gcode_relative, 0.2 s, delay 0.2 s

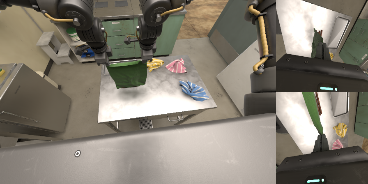R 531 -93 1151, 26 0 -97, 97 -1 26, 2. L 533 110 1152, 26 0 -97, 97 -1 26, 2. Base. Head -7 60. Camera 116 -8 1534, 49 -6 -87, -12 -99 0

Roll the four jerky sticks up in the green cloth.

T1 G91 G1 X0.0 Y0.0 Z0.0 A0.0 B0.0 C0.0 S4.2
T2 G91 G1 X0.0 Y0.0 Z0.0 A0.0 B0.0 C0.0 S3.8
M100 (base) 0.0 0.0 -1.0
